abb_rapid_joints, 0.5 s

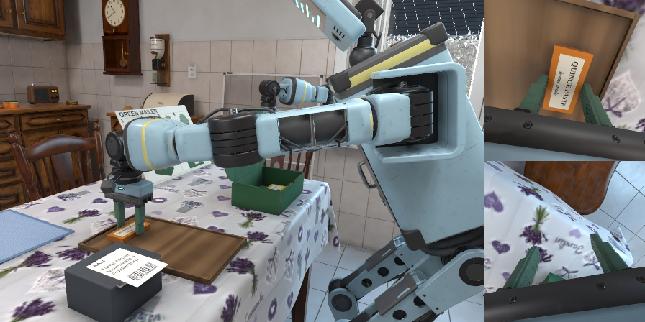R joints 110 81 -76 114 -90 96 -87, 423 -433 151, -1 -1 -100, -86 -52 1, 75. L joints 110 26 -91 51 -93 80 -76, 666 264 28, 1 -1 -100, 98 -21 1, 49. Torso joints 371. Base. Camera 246 968 394, 19 -95 -24, -98 -21 3
T_ROB_R: MoveAbsJ [110.5,80.6,-75.9,114.4,-89.6,96.1,-87.5], vmax, fine, tool0;
T_ROB_R: g_MoveTo 75.2;
T_ROB_L: MoveAbsJ [110.3,26.0,-90.7,51.3,-93.1,80.4,-76.4], vmax, fine, tool0;
T_ROB_L: g_MoveTo 49.0;
Set_torso [370.7];
Set_base [0.0,0.0,0.0];

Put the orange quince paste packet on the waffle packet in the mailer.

T_ROB_R: MoveAbsJ [110.5,80.6,-75.9,114.5,-89.6,96.1,-87.4], vmax, fine, tool0;
T_ROB_L: MoveAbsJ [114.5,32.0,-89.9,65.5,-92.5,85.1,-68.5], vmax, fine, tool0;
T_ROB_L: g_MoveTo 44.8;
Set_base [-0.2,0.0,0.0];
